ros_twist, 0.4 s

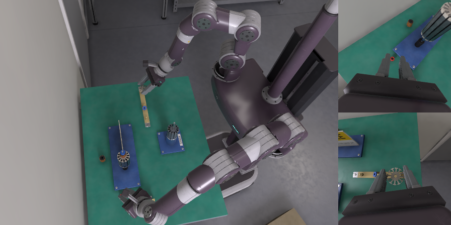R 405 -329 70, 63 -4 -77, -6 -100 0, 47. L 654 120 65, 29 -63 -72, -91 -42 1, 27. Base. Camera 696 416 1225, -26 -43 -86, -91 40 8

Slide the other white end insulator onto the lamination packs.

right_twist: {linear: {x: -0.037, y: 0.107, z: 0.077}, angular: {x: -0.01, y: 0.00, z: 0.48}}
right_gripper: {position: 0.037}
left_twist: {linear: {x: 0.001, y: -0.001, z: -0.001}, angular: {x: 0.00, y: 0.00, z: 0.00}}
left_gripper: {position: 0.027}
cmd_vel: {linear: {x: 0.000, y: 0.000}, angular: {z: 0.000}}
